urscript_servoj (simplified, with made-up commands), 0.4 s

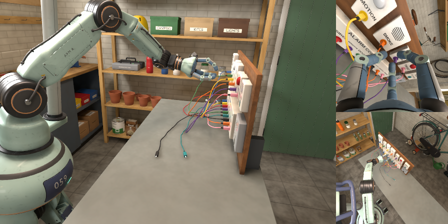R joints -57 40 82 77 -64 6, 555 468 277, 98 -8 -19, 2 -88 48, 26, tips 0 -21 147, 18 11 146, -18 11 146. Torso joints 291. Base. Camera 563 -560 477, -19 91 -36, 98 21 3
servoj([-0.9895, 0.7055, 1.4383, 1.3425, -1.1116, 0.1033])
rq_move(209)
set_thumb([0.000, -0.021, 0.147])
set_index([0.018, 0.011, 0.146])
set_middle([-0.018, 0.011, 0.146])
set_torso([0.291])
set_base([0.000, 0.000, 0.0000])

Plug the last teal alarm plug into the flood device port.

servoj([-0.9990, 0.7095, 1.4781, 1.6859, -1.3220, 0.1811])
